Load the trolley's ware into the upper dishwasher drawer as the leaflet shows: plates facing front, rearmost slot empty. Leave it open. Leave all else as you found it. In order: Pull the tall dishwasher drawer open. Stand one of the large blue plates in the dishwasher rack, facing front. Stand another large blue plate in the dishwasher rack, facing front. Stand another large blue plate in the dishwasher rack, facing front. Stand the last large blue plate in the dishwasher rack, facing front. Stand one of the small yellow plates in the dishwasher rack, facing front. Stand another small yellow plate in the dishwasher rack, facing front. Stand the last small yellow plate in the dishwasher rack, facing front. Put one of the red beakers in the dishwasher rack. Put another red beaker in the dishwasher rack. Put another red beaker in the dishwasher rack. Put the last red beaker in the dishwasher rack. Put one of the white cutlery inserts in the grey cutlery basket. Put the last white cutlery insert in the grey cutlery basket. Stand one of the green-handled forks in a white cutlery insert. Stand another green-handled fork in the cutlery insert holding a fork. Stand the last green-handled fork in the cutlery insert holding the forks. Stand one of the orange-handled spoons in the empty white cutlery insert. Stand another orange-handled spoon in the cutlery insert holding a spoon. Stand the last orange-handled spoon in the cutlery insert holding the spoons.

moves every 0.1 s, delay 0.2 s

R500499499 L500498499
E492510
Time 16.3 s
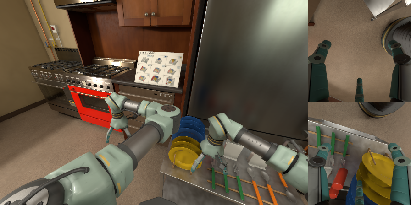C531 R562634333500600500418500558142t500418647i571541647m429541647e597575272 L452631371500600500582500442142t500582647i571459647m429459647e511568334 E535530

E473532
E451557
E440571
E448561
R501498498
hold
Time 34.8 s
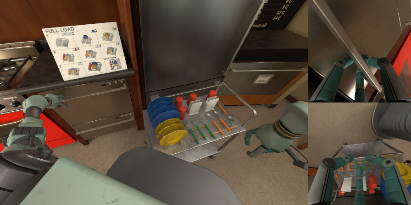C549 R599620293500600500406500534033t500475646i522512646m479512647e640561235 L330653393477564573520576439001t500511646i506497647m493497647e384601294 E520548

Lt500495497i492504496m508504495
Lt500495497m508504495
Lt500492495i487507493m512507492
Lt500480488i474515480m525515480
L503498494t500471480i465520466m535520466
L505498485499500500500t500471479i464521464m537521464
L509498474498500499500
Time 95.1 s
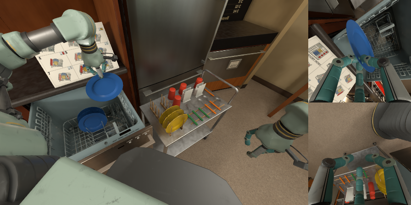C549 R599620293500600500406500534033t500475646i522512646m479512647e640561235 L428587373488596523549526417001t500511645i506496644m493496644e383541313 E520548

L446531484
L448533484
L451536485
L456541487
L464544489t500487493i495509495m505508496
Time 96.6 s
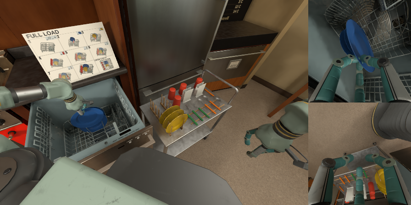C549 R599620293500600500406500534033t500475646i522512646m479512647e640561235 L387646362487596523548526417001t500511645i506496644m493496644e367556292 E520548

L498544504496500497500
L498534503497500497500
L499523501497500498500
L500514499t500486492i496509496m504509496
L501510498
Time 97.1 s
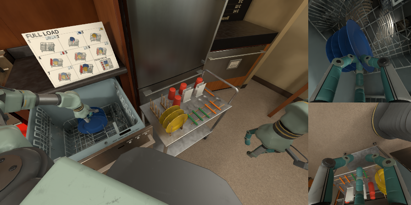C549 R599620293500600500406500534033t500475646i522512646m479512647e640561235 L386668363490598518549521416001t500511645i507496644m493496644e375562303 E520548

L501506498
hold
hold
hold
L500498499
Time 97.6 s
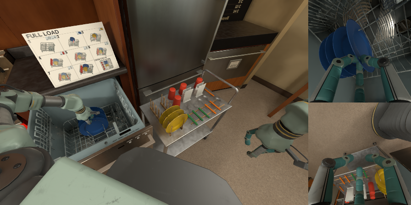C549 R599620293500600500406500534033t500475646i522512646m479512647e640561235 L386673363491598517549519415001t500511645i507496644m493496644e377565306 E520548

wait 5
Li497509496m503509496
hold
Li496507496m504507496
Lt500493496i498504498m501504498
Lt500501500i501500500m499500500
Lt500502500i502500500m499499500
Lt500503500i503499500m497499500
Lt500503500i504498500m496498500
Lt500506500i507496501m493497501
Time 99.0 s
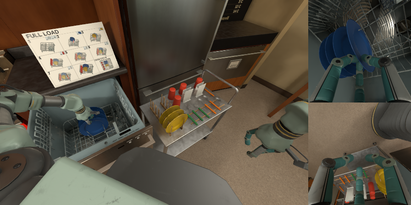C549 R599620293500600500406500534033t500475646i522512646m479512647e640561235 L386673363491598517549519415005t500513646i508495644m492495644e377565306 E520548

Lt500504501i507496502m493496502
Lt500503501i506497502
hold
Lt500501500i502499501m498499501
L501490499
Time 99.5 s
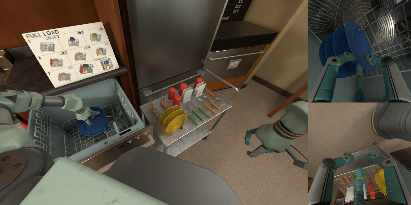C549 R599620293500600500406500534033t500475646i522512646m479512647e640561235 L386673363491598517549519415021t500519646i516491646m484491646e377565306 E520548

L501477499
L501461499
L501449498
L502441496
L502436495
L506435495
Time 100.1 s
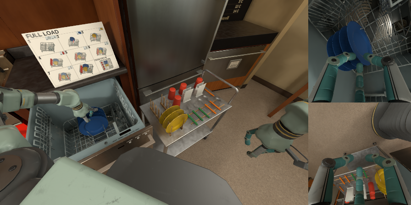C549 R599620293500600500406500534033t500475646i522512646m479512647e640561235 L386662363491598517549519415023t500520646i517490647m483490647e373560301 E520548

L512435495t500501500i501499500m499499500
L525442495t500506500i506497500m494497500
L539451495
L552465496
L560477497
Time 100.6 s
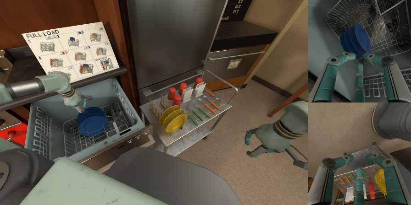C549 R599620293500600500406500534033t500475646i522512646m479512647e640561235 L390635361491598517549519415026t500521646i518490647m482490647e367555290 E520548

L564487496
Re500500501 L566491496e523494538
L566492496501499500500e528493541
L566492496e533490543
L566492496
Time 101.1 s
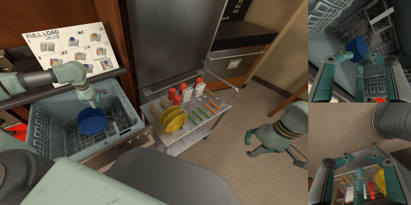C549 R599620293500600500406500534033t500475646i522512646m479512647e640561235 L416625360491598517549519415035t500526646i523487647m477487647e372553301 E520548

L566492496500500500500
L566492496
L565493496
L565495495500500500500
L565496495
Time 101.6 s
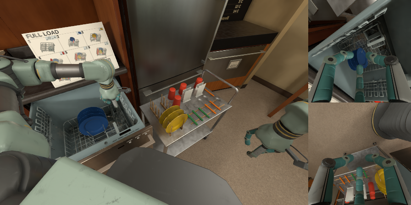C549 R599620293500600500406500534033t500475646i522512646m479512647e640561235 L445621359490598518550521416036t500526646i523487647m477487647e388549320 E520548

L566498494
L566499494
L565501494
L565503493
L565505493
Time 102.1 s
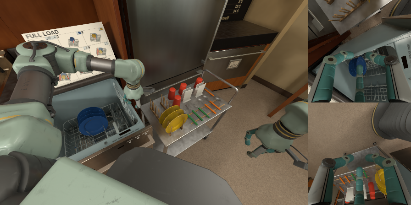C549 R599620293500600500406500534033t500475646i522512646m479512647e640561235 L475620357490598518550521416036t500526646i523487647m477487647e413545335 E520548

L565506492
L564506492
L564505492
L564505492e566509499
L563506493e564513496
